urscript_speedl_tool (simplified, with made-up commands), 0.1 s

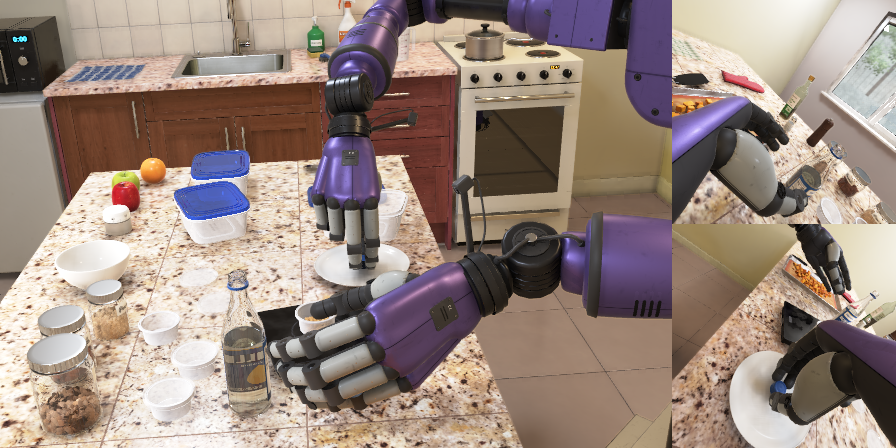R 29 698 1412, 0 100 0, -6 0 -100, 20, tips 26 59 216, 41 105 218, 11 105 219, -17 75 98, -39 74 89. L -67 579 928, -85 38 37, 40 -1 92, 100, tips 26 -18 217, 37 -145 220, 7 -145 219, -22 -146 213, -48 -149 191. Camera 740, -2 41 91, 100 4 0

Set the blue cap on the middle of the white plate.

right: speedl(in_tool([0.008, 0.001, 0.019, 0.00, 0.00, 0.00]), a=5)
right: rq_move(246)
right: set_thumb([0.000, 0.000, 0.000])
right: set_index([0.000, 0.000, 0.000])
right: set_middle([0.000, 0.000, 0.000])
right: set_ring([0.000, 0.000, 0.000])
right: set_little([0.000, 0.000, 0.000])
left: speedl(in_tool([0.000, 0.000, 0.000, 0.00, 0.00, 0.00]), a=5)
left: rq_move(103)
left: set_thumb([0.000, 0.000, 0.000])
left: set_index([0.000, 0.000, 0.000])
left: set_middle([0.000, 0.000, 0.000])
left: set_ring([0.000, 0.000, 0.000])
left: set_little([0.000, 0.000, 0.000])
